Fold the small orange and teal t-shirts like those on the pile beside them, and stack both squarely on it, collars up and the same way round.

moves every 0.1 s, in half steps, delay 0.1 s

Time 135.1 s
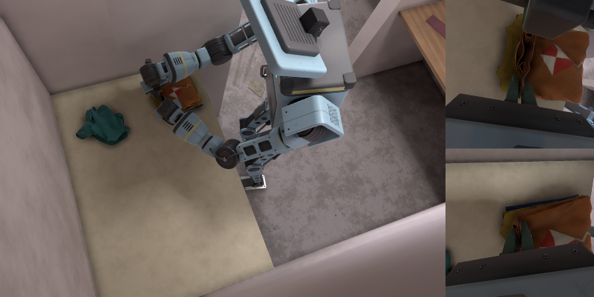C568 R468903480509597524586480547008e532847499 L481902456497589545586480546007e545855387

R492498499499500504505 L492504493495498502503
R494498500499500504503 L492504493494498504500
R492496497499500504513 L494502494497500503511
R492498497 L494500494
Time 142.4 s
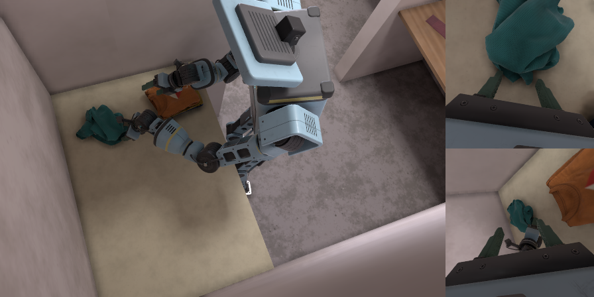C568 R464862455428569503569571517070e546873494 L435913430452587513525500597070e528857384

hold
hold
hold
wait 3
L500504500
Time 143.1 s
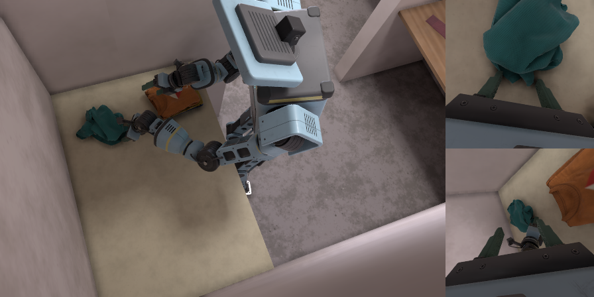C568 R464862455428569503569571517070e546873494 L435914430452587513525500597070e528857384

L500506500
L500506500
L500504500
L500504500
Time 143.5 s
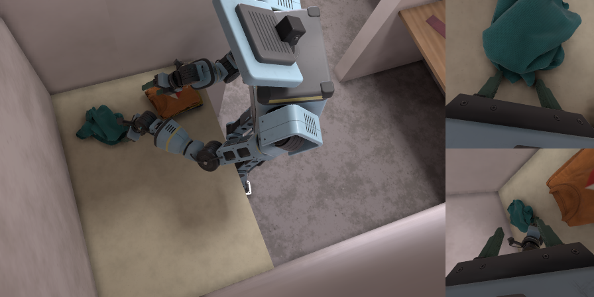C568 R464862455428569503569571517070e546873494 L435915430452587513525500597070e528857384

L500506500
L500508500
L500508500500500500490
hold
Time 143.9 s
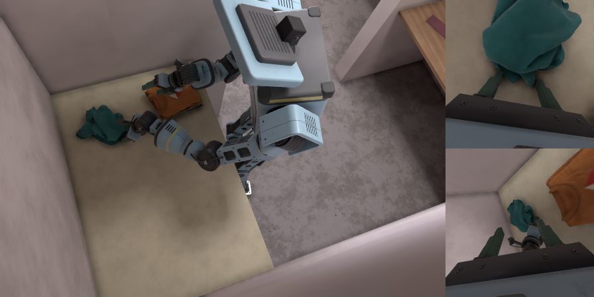C568 R464862455428569503569571517070e546873494 L435915430451586513525500597066e528857385

hold
L500506500
L500504500498500499490
hold
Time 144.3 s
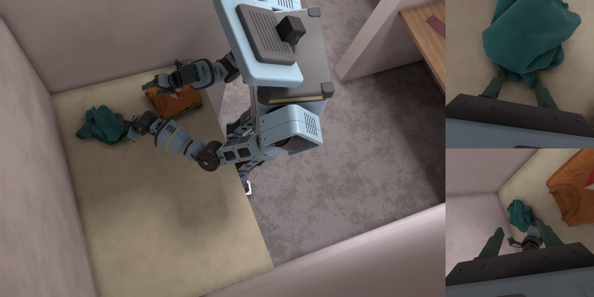C568 R464862455428569503569571517070e546873494 L435915430451586513525500597054e528857384

L499506497500500500497
L499504497
L499504496498500499490
L499506496498500499490
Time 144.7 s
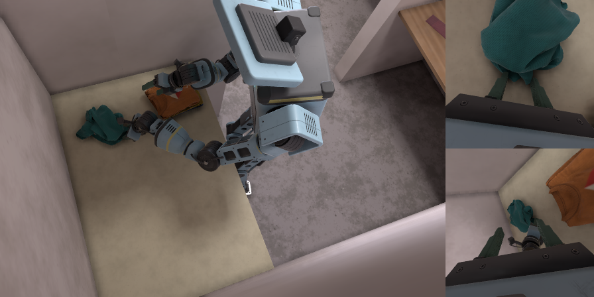C568 R464862455428569503569571517070e546873494 L435915430451586513526500597038e528857385

hold
hold
L499506496498498499490
L499506496498498499490
L498506495498500499490
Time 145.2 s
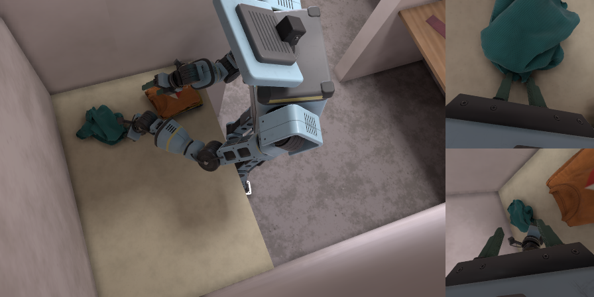C568 R464862455428569503569571517070e546873494 L435915430451586513525500597028e528857385

L498506495500500500490
L498506495500500500491
hold
L499504502498500499495
